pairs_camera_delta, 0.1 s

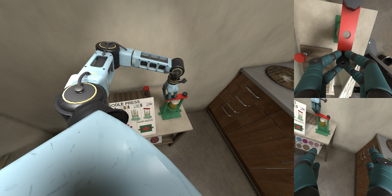R 524 224 213, -11 -32 94, 89 -46 -5, 112, tips 19 -66 131, 19 66 131, -19 66 131, -19 -66 131. L 137 -12 635, 0 58 81, 31 77 -55, 5, tips 19 11 130, 19 -11 131, -19 -10 130, -19 11 130. Base. Head 49 54. Camera 757, 0 -58 -81

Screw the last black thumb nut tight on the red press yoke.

R: position x=-1 y=+0 z=+0 rotation rx=+0.1 ry=+0.0 rz=+0.0 | L: position x=-1 y=+0 z=-1 rotation rx=+0.0 ry=+20.6 rz=+28.9 grip=-5 thumb thumb_x=-1 thumb_y=-2 thumb_z=+0 index index_x=+0 index_y=+5 index_z=-1 middle middle_x=+0 middle_y=+4 middle_z=-1 ring ring_x=+0 ring_y=-5 ring_z=-1 | base forward=+0 left=+0 turn_left=+0.0 | head pan=-0.1 tilt=+0.0
